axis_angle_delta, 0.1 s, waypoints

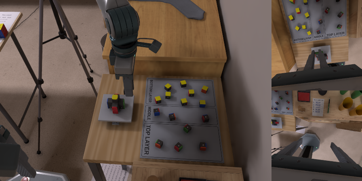R 422 -131 1196, 0 0 -100, 0 -100 0, 128. L 506 326 957, 0 -1 -100, 8 -100 1, 17. Base. Camera 648 -196 1603, -14 62 -77, 98 17 -5

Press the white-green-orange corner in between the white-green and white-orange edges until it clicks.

right position: -0.1 0.0 0.0; rotation: 0.43 -0.90 -0.04 0.1
left position: -0.1 0.0 -3.9; rotation: 0.16 0.74 -0.65 0.1; gripper: 0.9
base: 0.0 0.0 0.0
